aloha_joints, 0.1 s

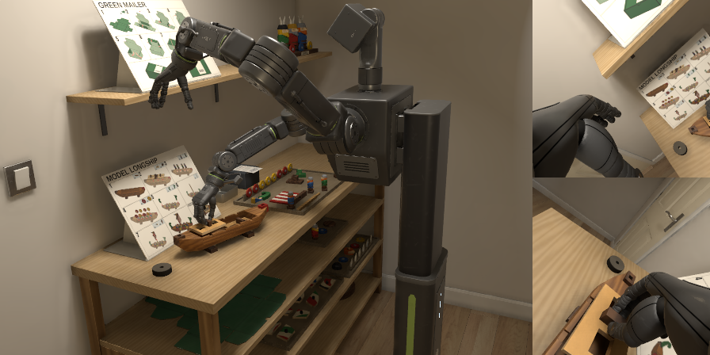R joints 79 6 -107 63 101 -33 -21, 558 104 936, 0 0 -100, 32 95 0, 7, tips 13 29 104, 19 48 105, 5 49 105, -8 34 48, -18 34 44. L joints -6 126 30 105 111 -66 33, 475 315 1353, 0 0 -100, -100 0 0, 81, tips 13 10 103, 18 -89 104, 3 -90 105, -11 -90 102, -24 -88 86. Torso joints 824. Base. Camera -376 1375 1574, 46 -83 -30, -88 -47 -4
[-0.110, 2.196, 0.525, 1.841, 1.939, -1.158, 0.577, 1.00, 0.013, 0.010, 0.103, 0.018, -0.089, 0.104, 0.003, -0.090, 0.105, -0.011, -0.090, 0.102, -0.024, -0.088, 0.086, 1.383, 0.098, -1.865, 1.097, 1.769, -0.582, -0.364, 0.09, 0.013, 0.029, 0.104, 0.019, 0.048, 0.105, 0.005, 0.049, 0.105, -0.008, 0.034, 0.048, -0.018, 0.034, 0.044, 0.824, 0.000, 0.000, 0.000]

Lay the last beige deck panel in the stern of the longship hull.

[-0.110, 2.195, 0.525, 1.841, 1.939, -1.158, 0.577, 1.00, 0.013, 0.010, 0.103, 0.018, -0.089, 0.104, 0.003, -0.090, 0.105, -0.011, -0.090, 0.102, -0.024, -0.088, 0.086, 1.397, 0.102, -1.891, 1.126, 1.733, -0.552, -0.315, 0.00, 0.014, 0.042, 0.099, 0.018, 0.040, 0.102, 0.004, 0.043, 0.102, -0.008, 0.034, 0.047, -0.018, 0.034, 0.044, 0.824, 0.000, 0.000, 0.000]
